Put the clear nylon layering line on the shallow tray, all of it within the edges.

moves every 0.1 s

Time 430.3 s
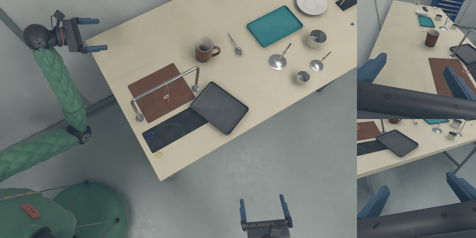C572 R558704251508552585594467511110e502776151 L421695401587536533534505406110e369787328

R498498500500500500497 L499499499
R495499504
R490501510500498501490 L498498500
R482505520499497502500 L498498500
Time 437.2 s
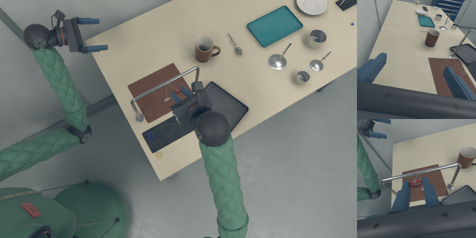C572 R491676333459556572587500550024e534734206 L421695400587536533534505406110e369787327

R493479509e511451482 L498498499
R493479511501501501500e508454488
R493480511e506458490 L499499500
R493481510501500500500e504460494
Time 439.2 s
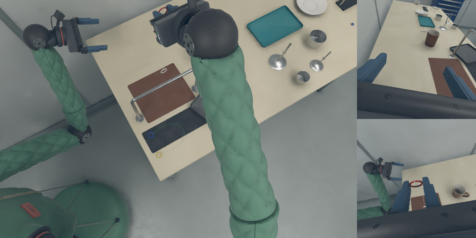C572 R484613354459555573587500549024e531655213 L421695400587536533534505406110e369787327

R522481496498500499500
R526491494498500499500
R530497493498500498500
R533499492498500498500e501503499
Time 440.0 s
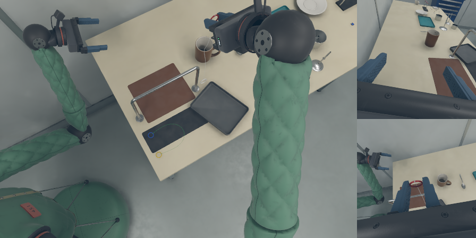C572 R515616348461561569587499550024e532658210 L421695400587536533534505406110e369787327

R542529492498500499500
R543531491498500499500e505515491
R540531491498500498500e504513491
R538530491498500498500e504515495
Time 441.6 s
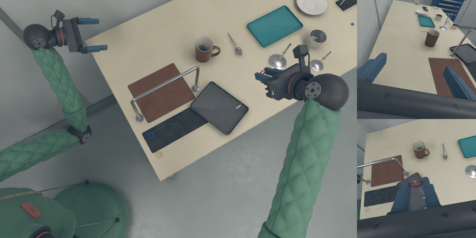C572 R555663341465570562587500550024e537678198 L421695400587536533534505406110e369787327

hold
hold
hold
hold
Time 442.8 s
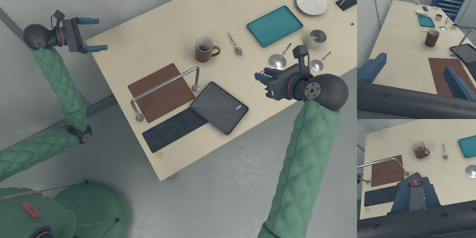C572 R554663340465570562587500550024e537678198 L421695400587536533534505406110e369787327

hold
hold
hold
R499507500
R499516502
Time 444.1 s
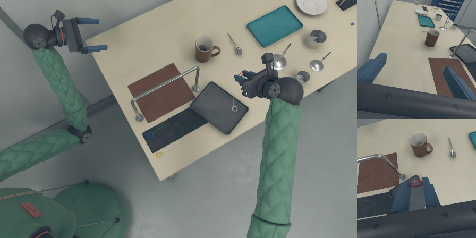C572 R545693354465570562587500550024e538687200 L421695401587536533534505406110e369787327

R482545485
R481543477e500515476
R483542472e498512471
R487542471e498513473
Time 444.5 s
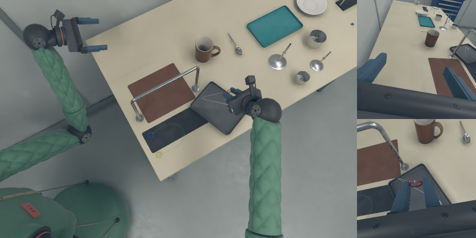C572 R538713345465570563587499549024e538693187 L421695400587536533534505406110e369787328

R495543470e497515474
R502541470e497511475
R509541469e495511476
R512533472e496508481
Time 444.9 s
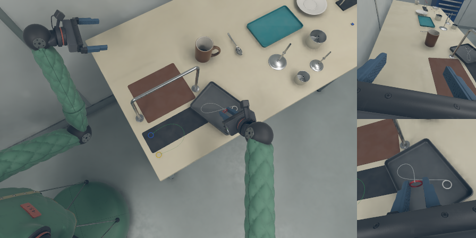C572 R539732333465570563587499549024e536698174 L421695400587536533534505406110e369787327

R511527479e497506488 L498499500
R507522486
R503517493
R501514496
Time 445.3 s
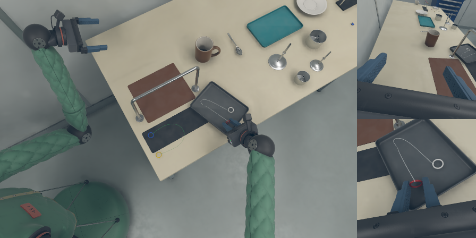C572 R543742326465570563587500550024e535700168 L421695401587536533534505406110e369787327

R499508498
hold
hold
R499497500
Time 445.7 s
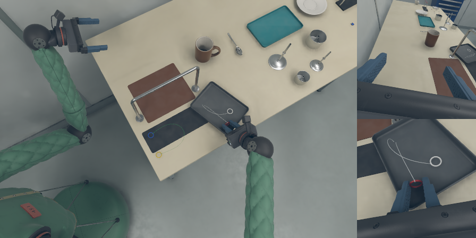C572 R543745326465570563587499550024e535700168 L421695400587536533534505406110e369787327

hold
hold
R499498500
hold
R499498500
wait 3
R496491502
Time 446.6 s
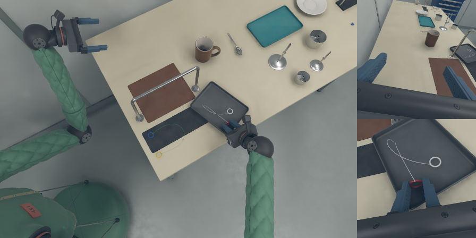C572 R543745326465570562587500550024e535700168 L421695401587536533534505406110e369787327

R493483506
R488474512
R484467517
R481464521
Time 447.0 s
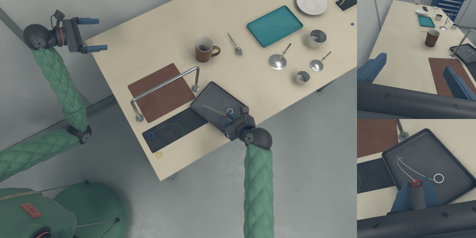C572 R538734332465570562587499550024e536699172 L421695401587536533534505406110e369787327

R480465523
R480467524e504491528
R483470521
R487474515
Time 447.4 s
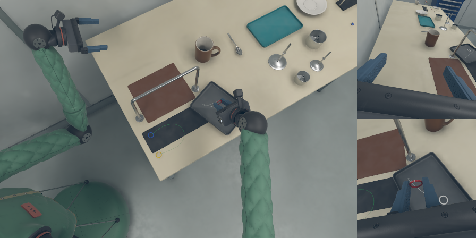C572 R531721342465570562587499550024e537695181 L421695401587536533534505406110e369787328

R491480509
R494481506
R495480505
R495481504
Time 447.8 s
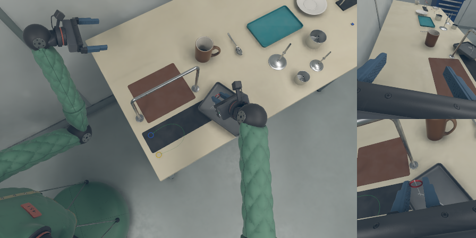C572 R529714344465570562587499550024e538693185 L421695400587536533534505406110e369787328

R496484503
R497489501
hold
hold
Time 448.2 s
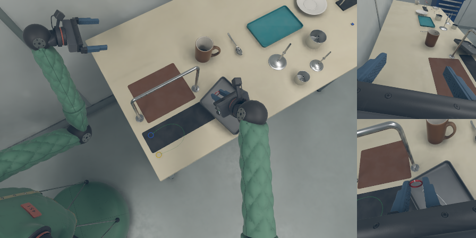C572 R528710345465570562587499550024e538693186 L421695401587536533534505406110e369787328

hold
hold
hold
hold
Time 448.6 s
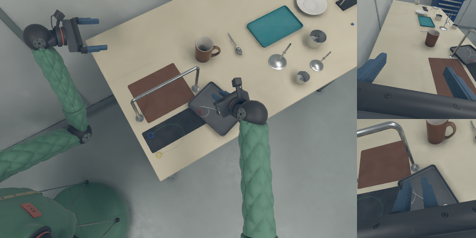C572 R528710345465570562587499550020e538693186 L421695401587536533534505406110e369787328

hold
hold
hold
hold
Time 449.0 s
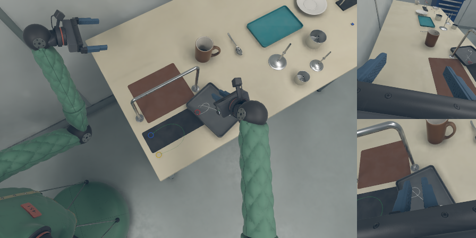C572 R528710345465570562587499550020e538693186 L421695401587536533534505406110e369787328

hold
hold
hold
hold
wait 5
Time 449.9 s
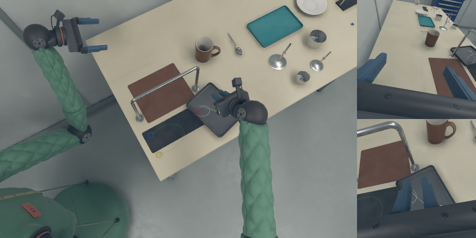C572 R528710345465570562587499550020e538693186 L421695401587536533534505406110e369787328

R503496493500500500507
R508494484500500500520
R515491472
R519489463500500500516
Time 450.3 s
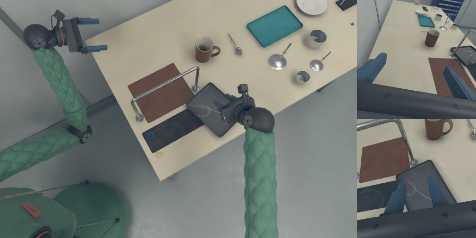C572 R533708337465570563587500549050e537693181 L421695400587536533534505406110e369787328

R522488458
R521488460500499500505
R517490469 L499499500
R510493479
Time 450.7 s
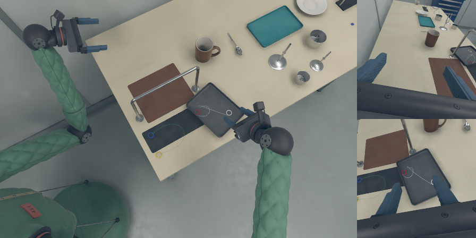C572 R542705322464569562587500550060e535695168 L421695400587536533534505406110e369787328

R504496490
R501497497 L498499500
hold
hold
L499498499
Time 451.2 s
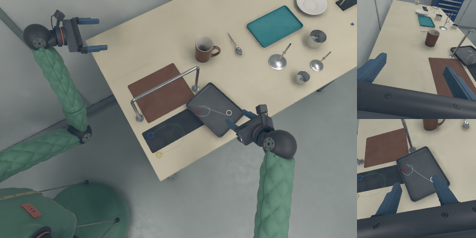C572 R543704320464570562587500550060e534695166 L421695401587536533534505406110e369787328

R498498499
hold
R498498498
hold
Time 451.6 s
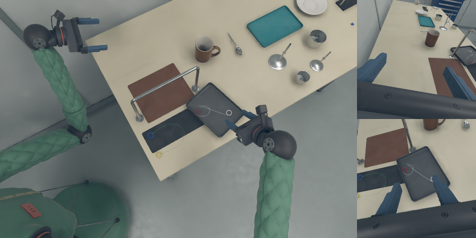C572 R542704320464570562587500550060e534695166 L421695401587536533534505406110e369787328

hold
hold
hold
hold
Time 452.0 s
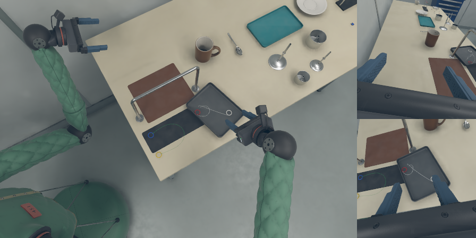C572 R542704320464570562587500550060e534695166 L421695401587536533534505406110e369787328

hold
hold
hold
hold
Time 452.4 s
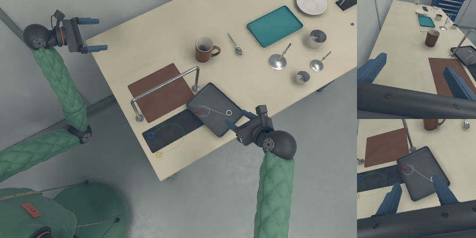C572 R542704320464570562587500550060e534695166 L421695401587536533534505406110e369787328

done
